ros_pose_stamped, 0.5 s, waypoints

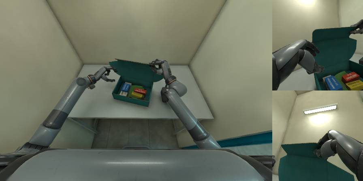R 583 -97 309, 64 72 -27, 51 -13 85, 0, tips 18 39 123, 24 53 126, 6 51 125, -14 43 57. L 588 159 212, 29 -72 -63, -78 21 -59, 51, tips 17 -14 124, 27 -82 124, 6 -80 124, -13 -40 66. Base. Head 0 54. Camera 119 1 678, 58 0 -81, 0 -100 0
right_pose: {position: {x: 0.5831, y: -0.0972, z: 0.3093}, orientation: {x: 0.454, y: 0.655, z: 0.599, w: 0.073}}
right_gripper: {position: 0.0000}
right_thumb: {thumb_x: 0.0183, thumb_y: 0.0393, thumb_z: 0.1226}
right_index: {index_x: 0.0240, index_y: 0.0534, index_z: 0.1258}
right_middle: {middle_x: 0.0056, middle_y: 0.0505, middle_z: 0.1247}
right_ring: {ring_x: -0.0136, ring_y: 0.0431, ring_z: 0.0566}
left_pose: {position: {x: 0.5880, y: 0.1591, z: 0.2117}, orientation: {x: 0.464, y: -0.776, z: 0.422, w: 0.068}}
left_gripper: {position: 0.0505}
left_thumb: {thumb_x: 0.0172, thumb_y: -0.0137, thumb_z: 0.1237}
left_index: {index_x: 0.0267, index_y: -0.0816, index_z: 0.1241}
left_middle: {middle_x: 0.0056, middle_y: -0.0799, middle_z: 0.1243}
left_ring: {ring_x: -0.0131, ring_y: -0.0405, ring_z: 0.0663}
base: {forward: 0.0000, left: 0.0000, turn_left: 0.000}
head: {pan: 0.001, tilt: 0.949}

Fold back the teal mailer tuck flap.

right_pose: {position: {x: 0.5861, y: -0.0989, z: 0.2974}, orientation: {x: 0.449, y: 0.659, z: 0.598, w: 0.080}}
right_gripper: {position: 0.0001}
right_thumb: {thumb_x: 0.0206, thumb_y: 0.0664, thumb_z: 0.1098}
right_index: {index_x: 0.0220, index_y: 0.0324, index_z: 0.1168}
right_middle: {middle_x: 0.0056, middle_y: 0.0346, middle_z: 0.1147}
right_ring: {ring_x: -0.0135, ring_y: 0.0432, ring_z: 0.0566}
left_pose: {position: {x: 0.6214, y: 0.2234, z: 0.2275}, orientation: {x: 0.510, y: -0.757, z: 0.365, w: 0.182}}
left_gripper: {position: 0.0500}
left_thumb: {thumb_x: 0.0172, thumb_y: -0.0136, thumb_z: 0.1240}
left_index: {index_x: 0.0268, index_y: -0.0800, index_z: 0.1244}
left_middle: {middle_x: 0.0056, middle_y: -0.0803, middle_z: 0.1244}
left_ring: {ring_x: -0.0131, ring_y: -0.0406, ring_z: 0.0664}
base: {forward: -0.0001, left: 0.0000, turn_left: 0.000}
